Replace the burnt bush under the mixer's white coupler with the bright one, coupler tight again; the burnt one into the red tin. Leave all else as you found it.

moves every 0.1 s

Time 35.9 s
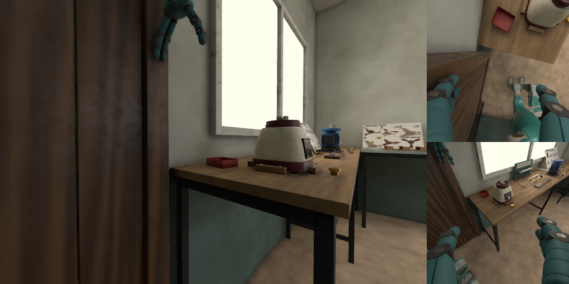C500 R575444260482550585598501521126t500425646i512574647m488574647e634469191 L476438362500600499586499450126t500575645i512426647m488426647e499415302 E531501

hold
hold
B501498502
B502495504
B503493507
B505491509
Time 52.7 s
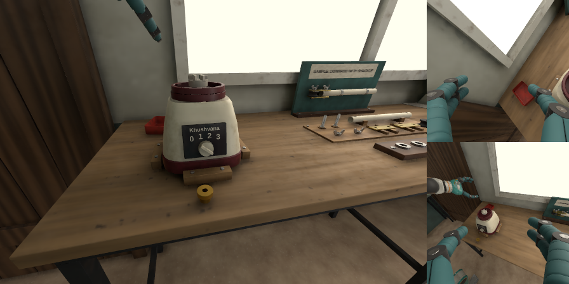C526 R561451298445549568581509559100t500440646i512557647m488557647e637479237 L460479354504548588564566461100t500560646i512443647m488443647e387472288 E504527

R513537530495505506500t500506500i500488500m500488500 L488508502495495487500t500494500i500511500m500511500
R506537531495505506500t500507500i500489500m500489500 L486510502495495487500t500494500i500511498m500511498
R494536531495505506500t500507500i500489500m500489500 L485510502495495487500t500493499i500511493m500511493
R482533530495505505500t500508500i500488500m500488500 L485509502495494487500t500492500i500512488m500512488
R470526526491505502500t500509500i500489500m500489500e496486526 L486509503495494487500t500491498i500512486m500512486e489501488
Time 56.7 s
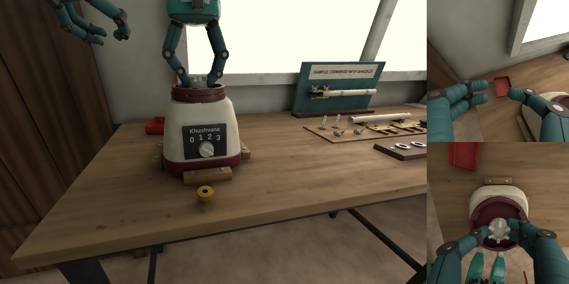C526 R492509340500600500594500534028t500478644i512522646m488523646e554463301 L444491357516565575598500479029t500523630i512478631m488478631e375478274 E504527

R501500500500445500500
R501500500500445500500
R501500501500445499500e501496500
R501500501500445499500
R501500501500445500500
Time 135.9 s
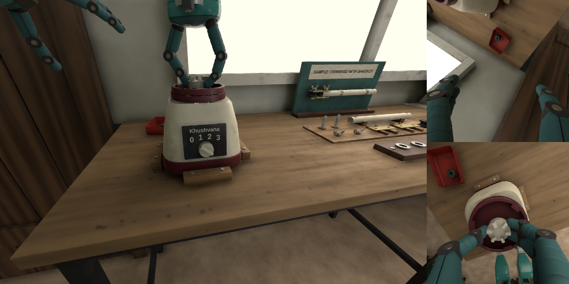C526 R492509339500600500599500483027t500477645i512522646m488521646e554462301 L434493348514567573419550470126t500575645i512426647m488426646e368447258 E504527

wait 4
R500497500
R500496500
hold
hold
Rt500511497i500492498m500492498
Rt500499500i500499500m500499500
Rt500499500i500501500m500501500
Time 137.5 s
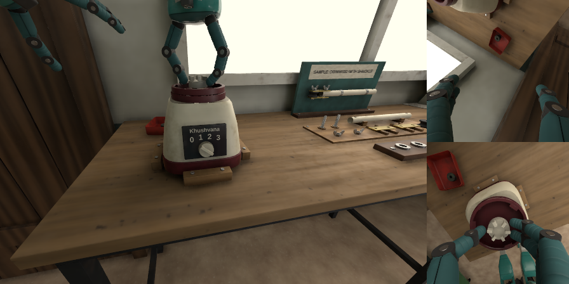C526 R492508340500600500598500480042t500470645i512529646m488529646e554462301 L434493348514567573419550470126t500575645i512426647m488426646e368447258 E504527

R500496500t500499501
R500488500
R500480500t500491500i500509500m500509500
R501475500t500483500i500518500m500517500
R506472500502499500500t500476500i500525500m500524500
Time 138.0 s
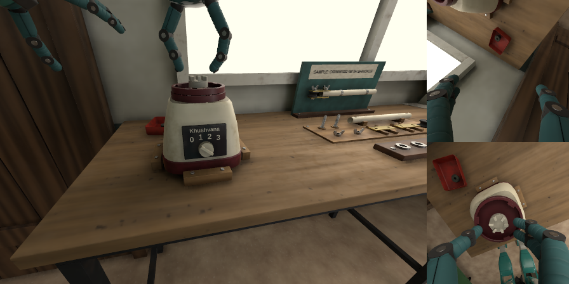C526 R492500340500600500598500480059t500461646i512537646m488538647e553457301 L434493348514567573419550470126t500575645i512426647m488426646e368447258 E504527

R516473499504498500500t500472500i500527500m500527500e520483498
R526478499508496501500t500472500i500528500m500527500e535480497
R535488499512494501500t500479499i500516500m500516500e547486495
R538494498515492501500t500490499i500511499m500511499e552493492
R539498497516492500500
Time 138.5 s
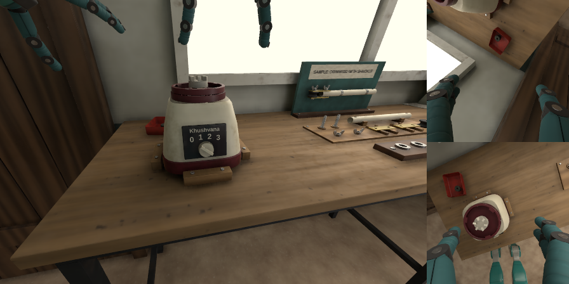C526 R507491340498598518599504490126t500425645i512571647m488571647e573450299 L434493348514567573419550470126t500575645i512426647m488426646e368447258 E504527

R539497497516492499500i500503500
R539497498515492499500
R539497498515492499500e546507480
R539498499516492498500e545509477
R538498499516493498500e542506474
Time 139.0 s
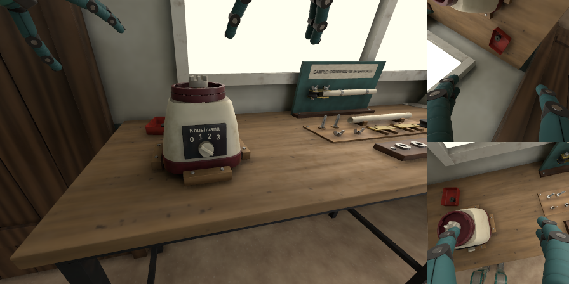C526 R528489339495588547600503506126t500425645i512574647m488574646e600453289 L434493348514567573419550470126t500575645i512426647m488426646e368447258 E504527

R537498498516493498500e540502470
R533498498516493497500
R527499499516494496500
R519499499514495497500
R512500499510496498500
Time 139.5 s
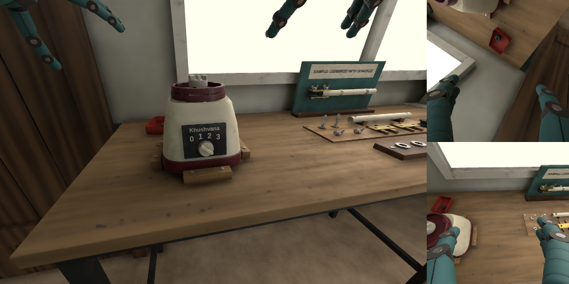C526 R544487339492571570598493518126t500425645i512574647m488574646e618454274 L434492348514567573419550470126t500575645i512426647m488426646e368447258 E504527

R507500500506498498500
R503500500
hold
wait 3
R499501500
hold
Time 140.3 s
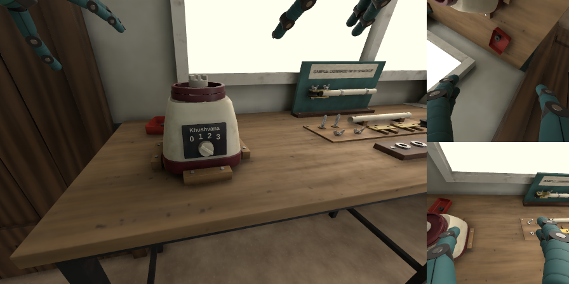C526 R546487339492567574598491519126t500425645i512574647m488574646e620455271 L434493348514567573419550470126t500575645i512426647m488426646e368447258 E504527

R500501500
hold
hold
hold
hold
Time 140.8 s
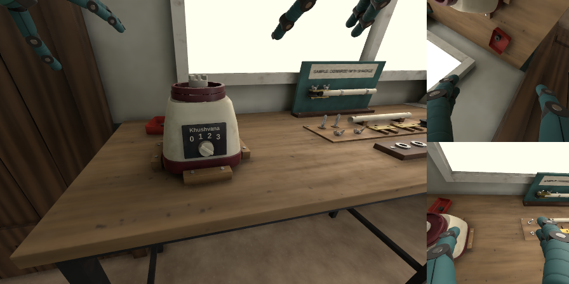C526 R546488339492567574598491519126t500425645i512574647m488574646e620455271 L434493348514567573419550470126t500575645i512426647m488426646e368447258 E504527

hold
hold
hold
hold
hold
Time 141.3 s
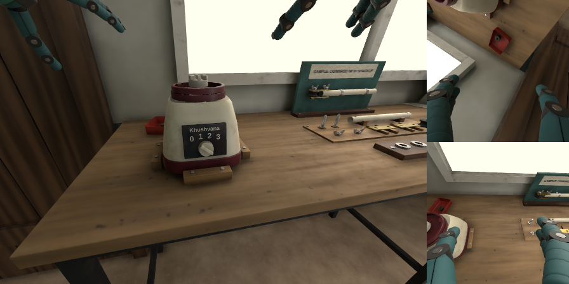C526 R546488339492567574598491519126t500425645i512574647m488574646e620455271 L434493348514567573419550470126t500575645i512426647m488426646e368447258 E504527

done
